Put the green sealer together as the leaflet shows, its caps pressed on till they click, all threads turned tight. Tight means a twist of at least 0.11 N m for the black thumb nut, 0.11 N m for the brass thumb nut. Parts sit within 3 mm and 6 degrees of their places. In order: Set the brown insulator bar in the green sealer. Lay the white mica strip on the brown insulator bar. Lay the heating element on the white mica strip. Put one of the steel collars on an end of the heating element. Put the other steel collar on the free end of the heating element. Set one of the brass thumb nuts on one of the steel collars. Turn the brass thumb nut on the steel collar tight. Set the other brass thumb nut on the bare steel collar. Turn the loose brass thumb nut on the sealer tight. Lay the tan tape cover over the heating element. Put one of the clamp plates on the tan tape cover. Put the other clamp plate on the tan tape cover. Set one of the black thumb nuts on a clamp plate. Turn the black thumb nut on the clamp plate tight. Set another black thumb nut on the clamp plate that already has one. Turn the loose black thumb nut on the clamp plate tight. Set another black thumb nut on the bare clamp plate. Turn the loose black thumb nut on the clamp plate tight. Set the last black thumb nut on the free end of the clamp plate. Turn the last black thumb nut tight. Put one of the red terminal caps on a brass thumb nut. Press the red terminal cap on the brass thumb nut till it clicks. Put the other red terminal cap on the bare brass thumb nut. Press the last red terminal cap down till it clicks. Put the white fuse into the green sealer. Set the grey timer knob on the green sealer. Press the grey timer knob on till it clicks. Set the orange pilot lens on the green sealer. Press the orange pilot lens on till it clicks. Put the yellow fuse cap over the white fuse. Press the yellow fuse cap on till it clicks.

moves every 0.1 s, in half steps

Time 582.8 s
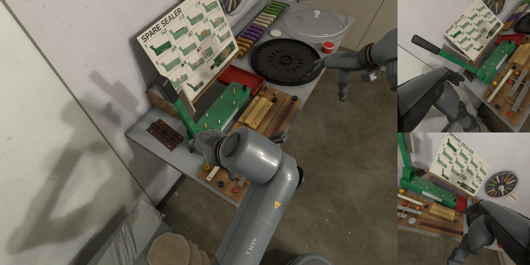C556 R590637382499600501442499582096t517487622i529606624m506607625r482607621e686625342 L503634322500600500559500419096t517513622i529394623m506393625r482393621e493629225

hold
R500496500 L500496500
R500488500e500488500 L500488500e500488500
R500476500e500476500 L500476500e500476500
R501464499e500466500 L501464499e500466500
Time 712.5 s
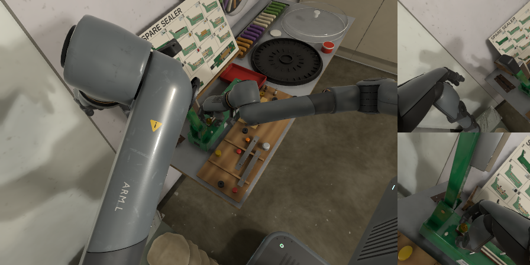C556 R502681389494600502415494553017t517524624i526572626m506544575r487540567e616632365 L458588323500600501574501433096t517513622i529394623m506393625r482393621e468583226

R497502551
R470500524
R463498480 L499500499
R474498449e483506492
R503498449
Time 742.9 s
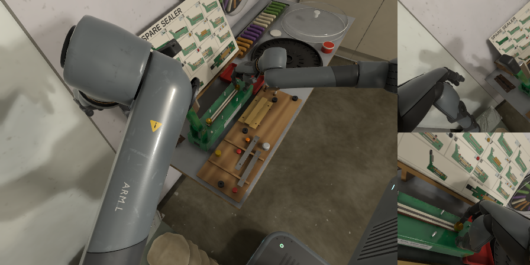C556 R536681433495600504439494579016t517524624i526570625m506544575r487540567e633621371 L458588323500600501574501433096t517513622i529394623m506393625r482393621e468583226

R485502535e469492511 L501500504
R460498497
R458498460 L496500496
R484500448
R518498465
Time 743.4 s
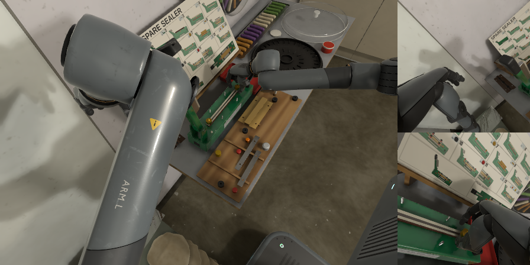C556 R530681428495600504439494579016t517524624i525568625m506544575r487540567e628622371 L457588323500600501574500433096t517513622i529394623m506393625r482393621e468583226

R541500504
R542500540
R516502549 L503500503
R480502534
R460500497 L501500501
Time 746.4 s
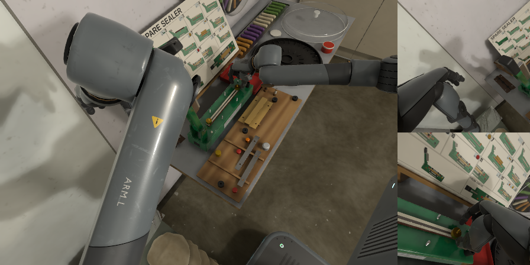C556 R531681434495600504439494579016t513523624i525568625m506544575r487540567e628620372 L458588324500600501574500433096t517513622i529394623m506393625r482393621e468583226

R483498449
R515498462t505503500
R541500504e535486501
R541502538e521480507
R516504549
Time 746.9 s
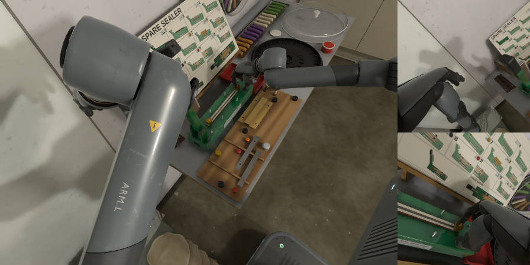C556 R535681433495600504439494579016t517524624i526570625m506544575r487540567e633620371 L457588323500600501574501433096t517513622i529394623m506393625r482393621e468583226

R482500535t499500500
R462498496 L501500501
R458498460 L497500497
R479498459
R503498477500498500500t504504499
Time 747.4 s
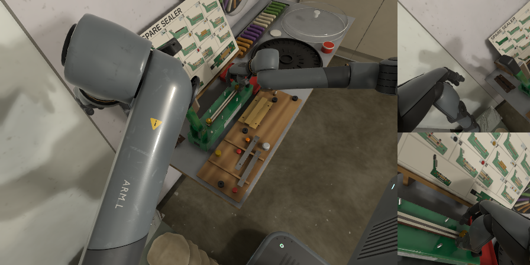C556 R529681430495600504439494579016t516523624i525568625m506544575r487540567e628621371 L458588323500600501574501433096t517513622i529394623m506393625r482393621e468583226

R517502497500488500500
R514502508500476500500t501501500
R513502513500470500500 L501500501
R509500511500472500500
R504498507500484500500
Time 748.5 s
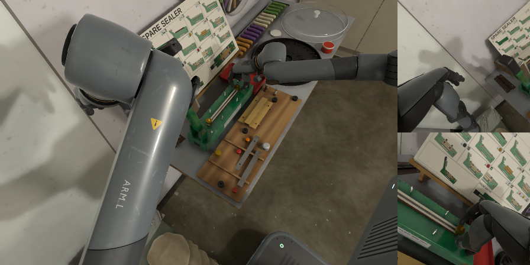C556 R532681432494600503423494563014t517525624i525567625m506544575r487540567e631616373 L458588323500600501574500433096t517513622i529394623m506393625r482393621e468583226

hold
Rt500510497i499491497m500500499r500500499
Rt501519494i498482493m500500497r500500497
Rt502522492i498479491
Rm500500497r500500497
Rt504521493i498479492m500500497r500500497
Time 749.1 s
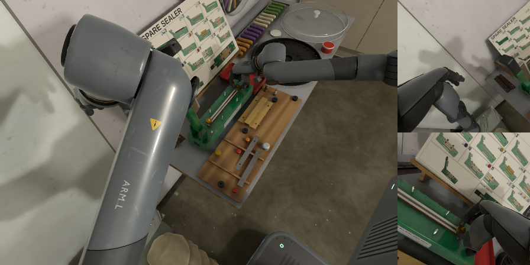C556 R532682432495600503422494563005t515532623i525562624m506544572r487540563e631616373 L458588323500600501574500433096t517513622i529394623m506393625r482393621e468583226

Rm500500497r500500497
Rm500500497r500500497
Rt504518494i498482493m500500497r500500497
Rt504514496i499486495m500500497
R500498500500504500500t504510497i499490496m500500497r500501497
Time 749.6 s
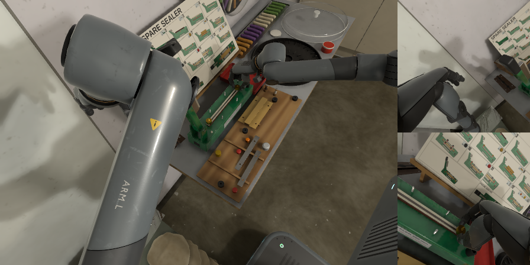C556 R532682432494600503423494563006t516531623i525562624m506544567r487540559e631616373 L458588323500600501574500433096t517513622i529394623m506393625r482393621e468583226

R500498500500516500500t503509498i499491497m500500497
R501498499500526500500t503508498i499492498
R501498499501532501500t503510497i499491497m500501498r500501499
R501498499501532501500t504511497i499490496r500502499e493516493
R500498500500520500500t504510498i499490497
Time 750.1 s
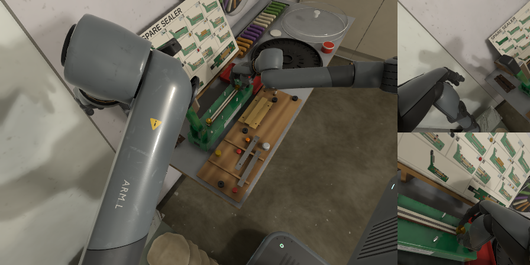C556 R532682432495600504440494580007t516530623i525563624m506545564r486543556e630621371 L458588323500600501574500433096t517513622i529394623m506393625r482393621e468583226

Rt504511497i499489496
R500498500500502500500t505516496i499485495
Rt505516495i499486495
hold
Rt505514496i499487496
Ri499488496
Rt505513497
Rt505512497
Ri499489496
R501498501t505511497i499490497
Rt505510497i499491497
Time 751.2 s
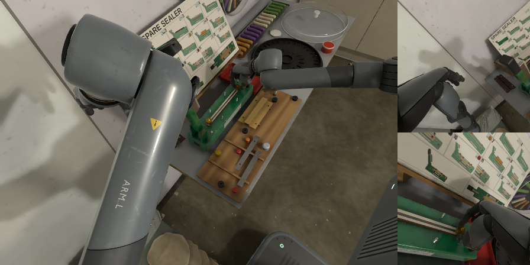C556 R532681432495600504441494581008t516529623i525563625m506545563r486543556e630621371 L458588323500600501574500433096t517513622i529394623m506393625r482393621e468583226

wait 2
Rt502505499i499496499
Rt499500500i500500501
Rt500499500i500501500
R501498499500498500500t500499500i500502500
R500498500500486500500t500498500i500502499
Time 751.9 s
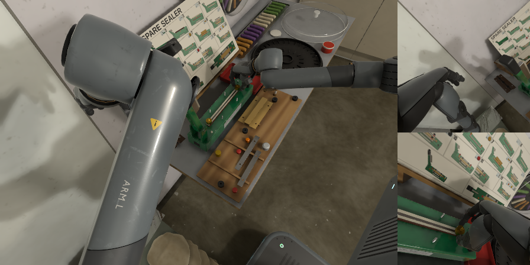C556 R532681432495600504440494579011t516528623i525565625m506545563r486543556e630621371 L458588323500600501574500433096t517513622i529394623m506393625r482393621e468583226

R500500500500472500500t500497500i500503500
R500500500500466500500
R500500500500468500500t501503500i500498500m500499511r501497511
R500500500499482501500t502506499i500495499
Rt503520495i499482494m500500507r500498507
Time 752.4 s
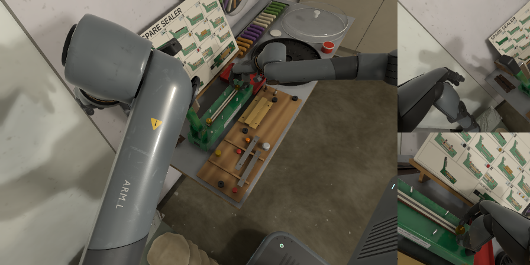C556 R532681432494600503423493563008t517529623i525564624m506543573r487540565e631616374 L458588323500600501574501433096t517513622i529394623m506393625r482393621e468583226

R500498500500498500500t501501500i500499500m500500503r500500503
Rt501510498i499490497m500500499r500500499
Rt503520493i499480492m500500497r500500497
R500498500500504500500t503526489i498474488m500500497
R500498500500518500500t503523491i498477490m500500497r500500497
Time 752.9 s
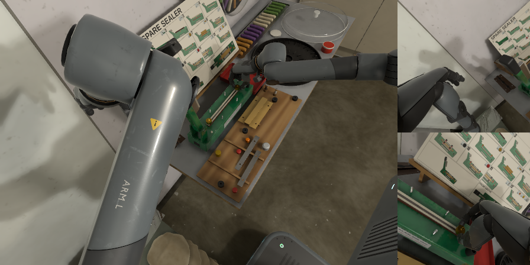C556 R532681432494600503424494565004t515532622i525562624m506544571r487540563e631616374 L458588323500600501574500433096t517513622i529394623m506393625r482393621e468583226

R501498499500530500500t504522492i498478491m500500497r500500497
R501498499500536500500t505521493m500500497
R503498500500538500500t506519494i498481493m500500497r500500497
R503498500500538500500t507516495i499484494m500500497r500500497
R503498500501538499500t507512497i499488496m500500497
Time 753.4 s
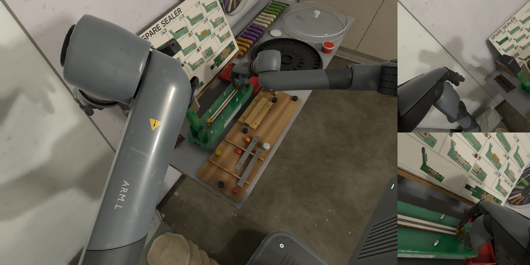C556 R532681431495600504450494587005t513532622i525562624m506544566r487540559e629622370 L457588323500600501574500433096t517513622i529394623m506393625r482393621e468583226

R501498499501538499500t507509498i499491497m500500497r500501498
R501498499500534500500t506507499i499493498m500501498
R500498500500522500500t506506499i499494498r500501499
Rt506506499i500495499r500502499
Rt505506499
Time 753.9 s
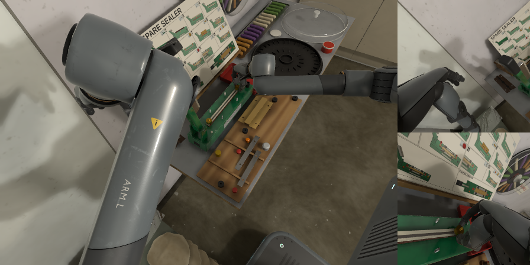C556 R533681432496600505470494595007t516530623i525562625m506545564r487542557e625626369 L458588324500600501574501433096t517513622i529394623m506393625r482393621e468583226

Rm500500501r500501500
Rt503506499r500500501
Rt503505499i500497499
Rt503503499i500498499m500500502r500499502
Rt502503499i500499499m500499503r500499503
Rt501502500i500499500r500499502
Rt501501500m500500499r500500499
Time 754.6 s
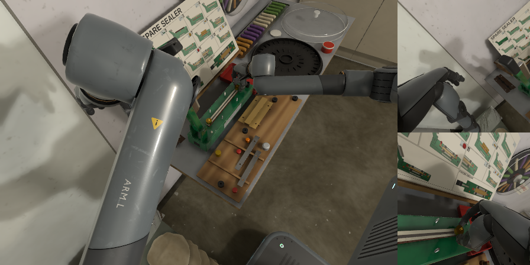C556 R533681432497600505470494595008t516529624i525563625m506544567r487542560e625626369 L458588323500600501574501433096t517513622i529394623m506393625r482393621e468583226

Rt501500500i500500501r500501498
Rt501499500i500501500
R497500497500496500500t501498500i500502500
R497500497500484500500t501498500i500503500e513488507
R500500500500470500500t500497500i500504500
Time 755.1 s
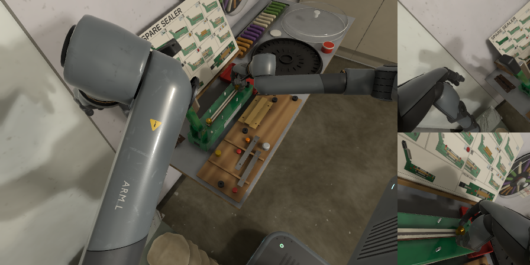C556 R532681431496600505462494592012t517526624i525565625m506544565r486543558e626625369 L457588323500600501574500433096t517513622i529394623m506393625r482393621e468583226

R501500501500464500500t500497500
R504502501500462500500m500500501r500499501 L503498503
R504502501499462501500t500499500m500499505r500499504
R501500501499462501500m500500506r500499505
R500498503500462500500m500500506r500499506
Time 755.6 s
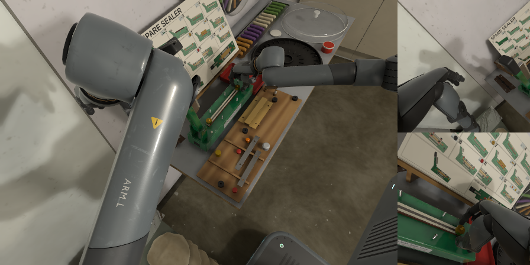C556 R532681432494600504431494572016t516524624i525568625m506544570r487541562e631620372 L458588324500600501574501433096t517513622i529394623m506393625r482393621e468583226

R499500501500466500500t501504500i500497500m500500506r500499506
R497498500500480500500t501506499i500495499m500500504r500499504 L500500497
Rt502522494i498480493m500499500r500499500
Rt500503500i500497500m500500501r500500501
Rt501511497i499488496m500500499r500500499
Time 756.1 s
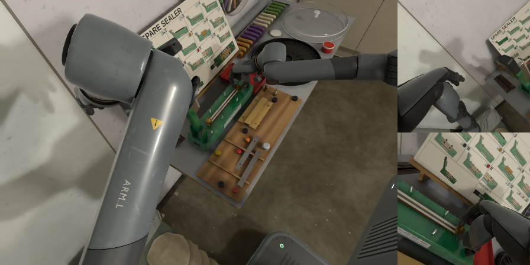C556 R532681432494600503423494563007t517530623i525563625m506543574r487540566e631616374 L458588323500600501574500433096t517513622i529394623m506393625r482393621e468583226

Rt503524491i498475489m500500497r500500498
Rt504531486i497469484r500500497
R500500497500514500500t504526489i498473487m500500497r500500497
R501500499500530500500t504524491i498475489m500500497r500500497
R501498499500538500500t505521493i498478491m500500497r500500497
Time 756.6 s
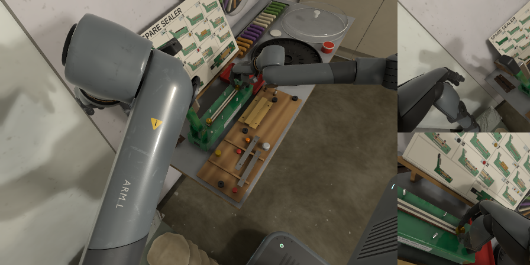C556 R532681432495600503433494574004t514532622i525562624m506544569r487540562e631619372 L458588323500600501574500433096t517513622i529394623m506393625r482393621e468583226

R500498500500538500500t505517495i498481493m500500497r500500497
R500500500500538500500t506513497i499485495m500500497r500500497e486516492
R501498499500538500500t507510498i499489497m500500497
R501498499501536499500t508507499i499493498m500500497r500501498
R501500499501534499500t508505499i500495498m500501498
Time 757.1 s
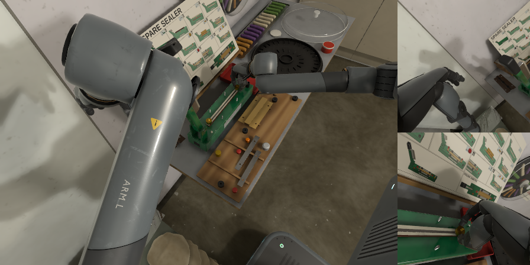C556 R532681432496600505463494593005t514531623i525561625m506544565r487541558e627624370 L458588323500600501574500433096t517513622i529394623m506393625r482393621e468583226

R501500499500522500500t507503499i500496498
Rt505502500i500497499m500501501r500501500
Rm500500502r500501501
Rt504507498i499493498m500500503r500500502
Rt504513497i499488496m500500501r500500501
Rm500500499r500500499 L499500499
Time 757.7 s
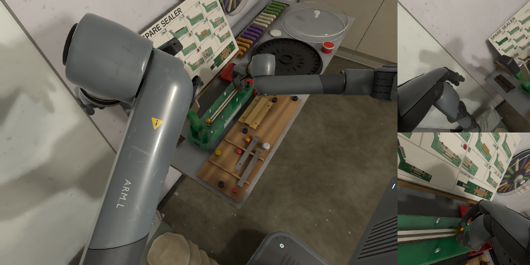C556 R533681432496600505469494595007t517530623i525563625m506544567r487542559e625625369 L458588323500600501574501433096t517513622i529394623m506393625r482393621e468583226

Ri499487496m500500498r500501498
Rt504512497m500500498
Rt504511497i499489496m500500498r500501499
R499500499t504509498i499490497
Rt502505499i500495499
Rt500501500i500500501m500500501
Rt500499500i500501500
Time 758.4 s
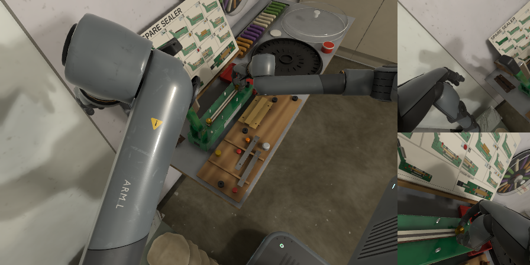C556 R533681431496600505469494595008t516530623i525563625m506544564r486543557e625625369 L458588323500600501574501433096t517513622i529394623m506393625r482393621e468583226

Rt500498500i500501500
R500500500500492500500t501498500i500502499
R500500500500478500500t501497500i500502500
R501500501500466500500t501497500i500503500
R501500501500462500500i500502500
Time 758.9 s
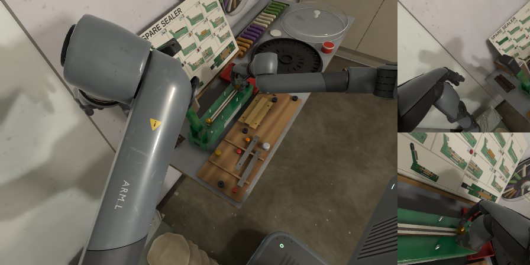C556 R532681431496600505455494589013t516526624i525566625m506545565r486543557e627624370 L458588323500600501574500433096t517513622i529394623m506393625r482393621e468583226

R501500501500462500500i500502500m500499505r500498504
R500500503500464500500t500499500m500500506r500498506
R499500501499464501500m500500506r500498507
R499500501499462501500m500500505r500499505
R501498501500472500500t500505500i499495500m500500505r500499504
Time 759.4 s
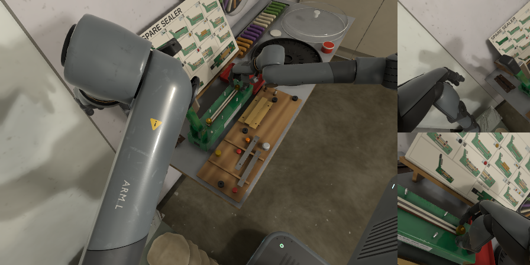C556 R532681432494600503426494567015t516525624i525568625m506544572r487540564e631618373 L458588323500600501574500433096t517513622i529394623m506393625r482393621e468583226

R501498501500488500500t501513498i499488497m500500502r500500501
R501500499500496500500t500502500i500498500m500500502r500500502
Rt501505499i500493498r500500501
Rt502514496i499484495m500500497r500500498
Rt503524492i498475490
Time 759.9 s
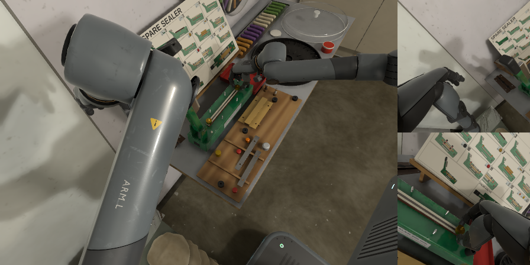C556 R532681432494600503422494563007t517530623i525563625m506544574r487540566e631616373 L458588323500600501574500433096t517513622i529394623m506393625r482393621e468583226

R499500499500510500500r500500497
R500498497500524500500t503521493i498478491m500500497r500500497e499510496
R500498497500534500500t504518494i498482493m500500497r500500497
R500498497500536500500t505514496i499485495m500500497r500500497
R501498499500538500500t505511497i499489496m500500497r500500497
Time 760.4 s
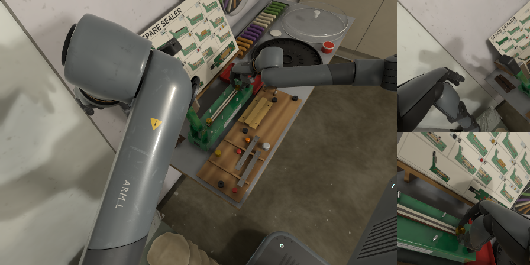C556 R532681432495600503439494579005t514531623i525562624m506544569r487540561e630620372 L458588323500600501574500433096t517513622i529394623m506393625r482393621e468583226

R501498499501538501500t505508498i499491497m500500497
R501498499503538500500t505503500i499496499m500500497r500501497
R501498499501538499500r500501499
R500498500500528500500t505502500r500502500
R500500500500514500500i500496499m500500501r500501501
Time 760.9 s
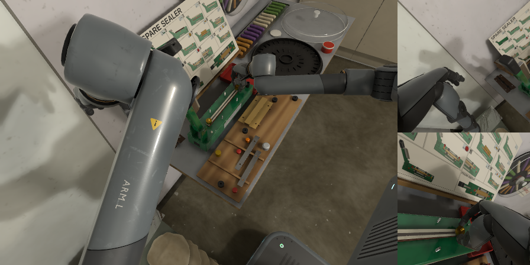C556 R532681432496600505468494594007t515529624i525562625m506544565r487541558e625626369 L458588323500600501574500433096t517513622i529394623m506393625r482393621e468583226

Rt504502499i500497499m500500503r500500502
Rt503502499i500498499r500499502
Ri500499500m500500503r500499503
Rt502506499i499495499m500500502
Rt502511498i499490497m500500501r500500501
Rt503516495i499484494m500500498r500501498
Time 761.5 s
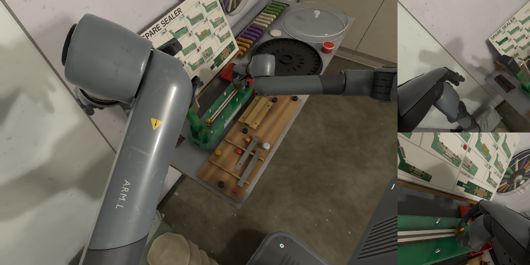C556 R532681432496600506469494595007t516530623i525562625m506544569r487541562e625626369 L458588323500600501574501433096t517513622i529394623m506393625r482393621e468583226

Rt503515496i499486495m500500497
Rt504511497i499489496r500500497
Ri499490497m500500498r500500498
Rt504505500i500497500
Rt502492502i501514503m500500502r500500501
Rt500476502i502528502m500500506r500499504
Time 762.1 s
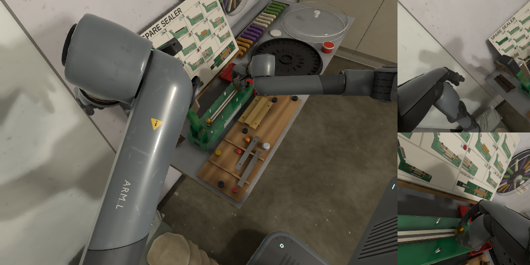C556 R533681431496600506469494595013t517527624i525569627m506544567r487541559e625626369 L458588323500600501574501433096t517513622i529394623m506393625r482393621e468583226

R499500499t499462499i503533500m500500506r500499506
Rt500467497i503531496m500500506r500499506
Rt501480497m500500504r500500505
Rt501490498
hold
hold
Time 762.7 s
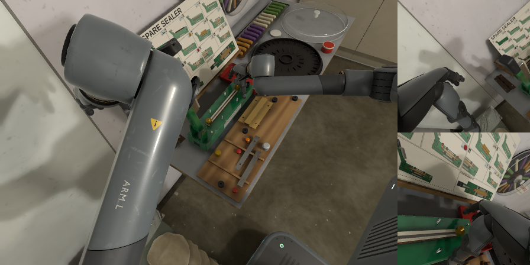C556 R532681431496600506469494595070t517488622i529605624m506544575r487541567e625626369 L458588323500600501574501433096t517513622i529394623m506393625r482393621e468583226

hold
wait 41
R500494500t500511502i499491502
R500488500t500516501i499485501
R500480500t500517497i499485499
R500474500t500512493i499489495
